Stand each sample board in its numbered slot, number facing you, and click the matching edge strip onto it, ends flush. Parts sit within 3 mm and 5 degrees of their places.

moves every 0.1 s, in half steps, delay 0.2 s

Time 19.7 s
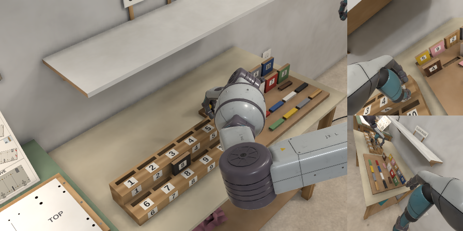C540 R685684618500600500401500514119t521486652i530630654m506630655e790686563 L531730528498600502567503426024t521464653i530420654m506420655e529661397

L593494613498502499500e513520635
L593494613498500499500e521516638
L593492613498500499500e528514637
L593490613e538510636
L594492612e545510631
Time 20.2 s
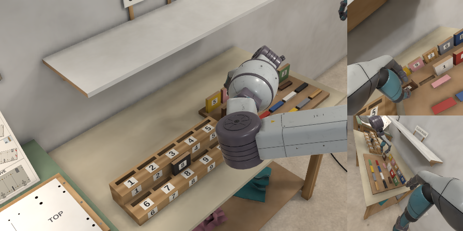C540 R685684618500600500401500514119t521486652i530630654m506630655e791686563 L555730557500600500567500426024t521464653i530420654m506420655e533666432

L594492612500500500500e554506629
L594494612e560504626
L591496610e564504619
L580502596e563506602
L565506578e557506580
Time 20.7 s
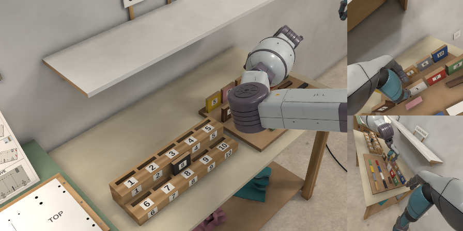C540 R685684618500600500401500514119t521486652i530630654m506630655e791686563 L579728586501600499567499426024t521464653i530420654m506420655e547667465

L546512553e543508553
L527520532e528510531
L511530513
L502528504
L500520500
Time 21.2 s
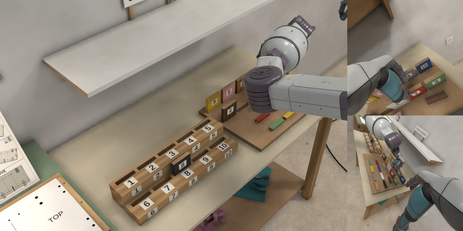C540 R685684618500600500401500514119t521486652i530630654m506630655e791686563 L592731601500600499567499426024t521464653i530420654m506420655e557669478

hold
hold
hold
hold
L498508499
L498518499
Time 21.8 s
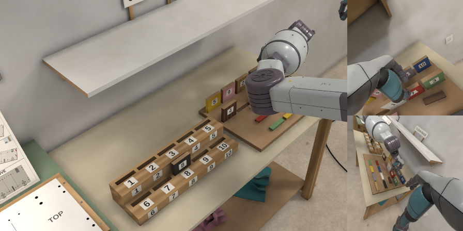C540 R685684618500600500401500514119t521486652i530630654m506630655e790686563 L592734601500600500567500426024t521464653i530420654m506420655e557671478

L500526500
L501528503t500497500i500501500m500502500
L502526501t500494500i500505500m500505500
L500520500t500494500m500505500
L498512499t500495500i500505500m500506500
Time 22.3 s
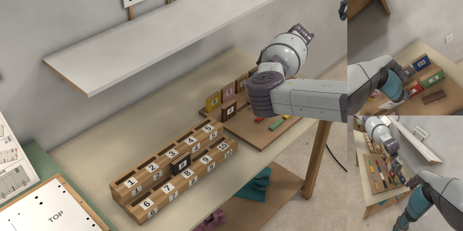C540 R685684618500600500401500514119t521486652i530630654m506630655e790686563 L592739601500600499567499426022t521463653i530421654m506421655e559674478

L498506499t500495500i500505500m500506500
L500504500t500500499i500505500m500501500
Lt500495498i500502499m500502498
Lt501488497i500504498m500503498
Lt502482495i500508497m500505498
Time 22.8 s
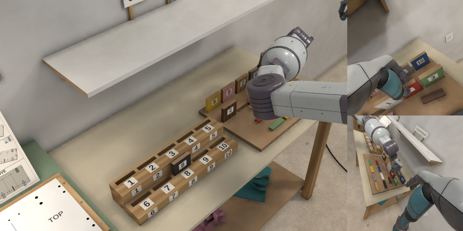C540 R685684618500600500401500514119t521486652i530630654m506630655e790686563 L592741601500600500567500426013t521460654i530427655m506427655e559675478

Lt502482495i500510497m500506498
L500500500
L500496500i500510496m500507497
L500490500e496488502
L500480500
L500472500
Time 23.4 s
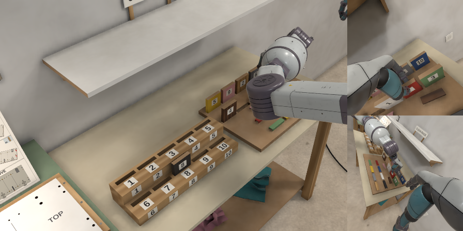C540 R685684618500600500401500514119t521486652i530630654m506630655e790686563 L592741601500600500567500426010t522457653i530427655m506427655e559675478

L500470500
L500474500
L500486500
hold
hold
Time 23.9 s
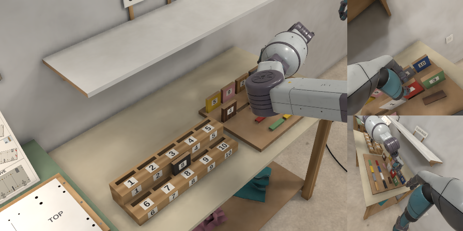C540 R685684618500600500401500514119t521486652i530630654m506630655e790686563 L592735601500600500567500426010t522457653i530427654m506427655e558672478

hold
L500480500
L501456498
L503426495e487460502
L505410487e482450499
L504404474e477450491
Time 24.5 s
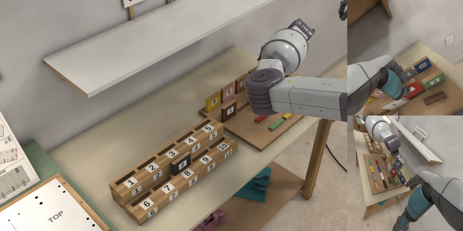C540 R685684618500600500401500514119t521486652i530630654m506630655e790686563 L592729601500600500567500426010t522457653i530427654m506427655e556668478

L499416462e472460481
L490432446e463468464
L476446430e456476448
L456458409e445482421
L438468393e439486399
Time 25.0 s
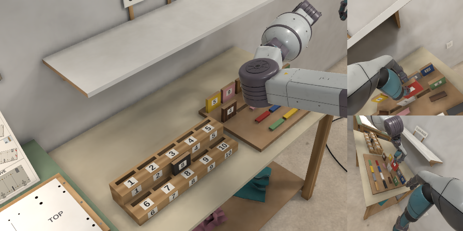C540 R685684618500600500401500514119t521486652i530630654m506630655e790686563 L592708592500600500567500426010t522457653i530427654m506427655e548659471

L422478384e436488381
L414486382e440490369
L406492384497500501500e448492365
L404494387e457490361
L402498391e465490359
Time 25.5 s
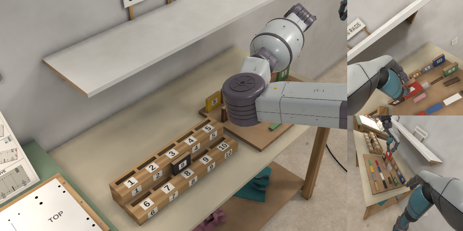C540 R685684618500600500401500514119t521486652i530630654m506630655e790686563 L574702565500600501567501426010t522457653i530427654m506427655e533656441

L399496392498502499500e473486356
L397496395e482486357
L397498395e490486359
L396498397e499484365
L396500397499500502500e507484367
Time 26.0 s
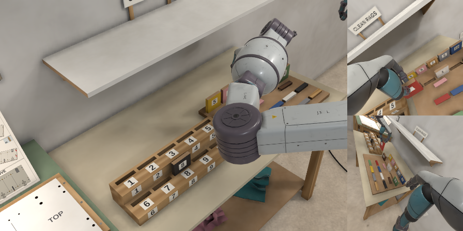C540 R685684618500600500401500514119t521486652i530630654m506630655e790686563 L552701540499600500566501425010t522457653i530427654m506427655e527654412

L394496400e514482374
L394498400e519482381
L393500402e523482390
L393502402e527484395
L393500402e530484406
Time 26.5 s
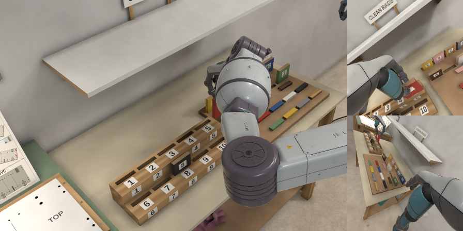C540 R685684618500600500401500514119t521486652i530630654m506630655e790686563 L522701512498600500566501425010t522457653i530427654m506427655e530649374

L391504401e531484412
L393506402e530488425
L393510402e530490434
L396518404500502500500e527490442
L401524409e525490450
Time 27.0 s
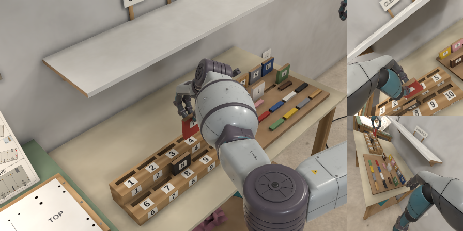C540 R685684618500600500401500514119t521486652i530630654m506630655e790686563 L495702487499600500566501425010t522457653i530427654m506427655e538645353

L419536422
L437546437501498503500
L458562457
L472572469
L487578483500500500500
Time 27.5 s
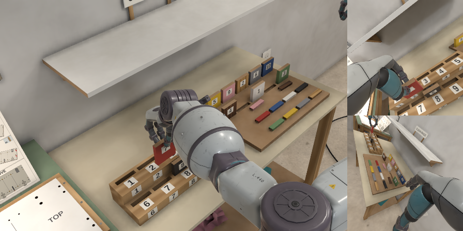C540 R685684618500600500401500514119t521486652i530630654m506630655e790686563 L474710466498600500565501424010t522457653i530427654m506427655e542645344

L496576491
L499560497
L500540500
L500520500
hold
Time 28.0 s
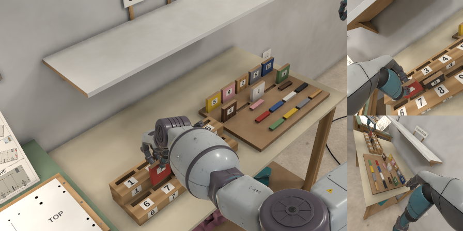C540 R685684618500600500401500514119t521486652i530630654m506630655e790686563 L471727463498600500565501424010t522457653i530427654m506427655e542649345

hold
hold
hold
L502506501
L503512499498502499500
L503514499
